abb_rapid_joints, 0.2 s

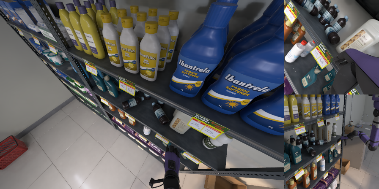R joints 39 -6 122 -76 -48 25, 404 -52 1174, 29 -1 -96, 90 34 27, 93, tips 15 -10 122, 21 103 119, 4 105 123, -13 105 119, -28 102 98. Torso joints 586. Base. Head 33 51. Camera 263 42 1864, 52 35 -78, 55 -83 0
MoveAbsJ [39.1,-5.8,122.0,-76.1,-48.5,24.6], vmax, fine, tool0;
g_MoveTo 93.1;
Set_thumb [14.9,-9.7,122.0];
Set_index [21.3,103.4,119.1];
Set_middle [4.0,105.1,122.9];
Set_ring [-12.5,105.4,119.5];
Set_little [-28.4,101.5,98.4];
Set_torso [586.4];
Set_base [0.0,0.0,0.0];
Set_head [33.4,51.2];

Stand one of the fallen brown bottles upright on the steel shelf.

MoveAbsJ [31.5,-3.2,121.9,-75.9,-48.2,28.2], vmax, fine, tool0;
Set_thumb [14.8,-9.7,122.0];
